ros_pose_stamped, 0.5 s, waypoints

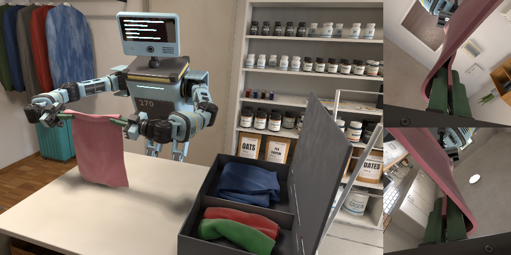R 652 -110 1131, -1 100 9, -89 -5 46, 3. L 654 96 1142, 3 -99 10, 88 -2 -47, 3. Base. Camera 1450 672 1467, -89 -28 -35, -32 95 4
right_pose: {position: {x: 0.6518, y: -0.1104, z: 1.1308}, orientation: {x: -0.353, y: 0.576, z: 0.631, w: 0.382}}
right_gripper: {position: 0.0029}
left_pose: {position: {x: 0.6536, y: 0.0965, z: 1.1417}, orientation: {x: 0.336, y: 0.579, z: -0.632, w: 0.391}}
left_gripper: {position: 0.0029}
base: {forward: 0.0000, left: 0.0000, turn_left: 0.000}

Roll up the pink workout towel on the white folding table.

right_pose: {position: {x: 0.6546, y: -0.1096, z: 1.1150}, orientation: {x: -0.248, y: 0.625, z: 0.690, w: 0.268}}
right_gripper: {position: 0.0000}
left_pose: {position: {x: 0.6572, y: 0.0969, z: 1.1266}, orientation: {x: 0.233, y: 0.622, z: -0.693, w: 0.281}}
left_gripper: {position: 0.0006}
base: {forward: 0.0004, left: -0.0001, turn_left: 0.001}
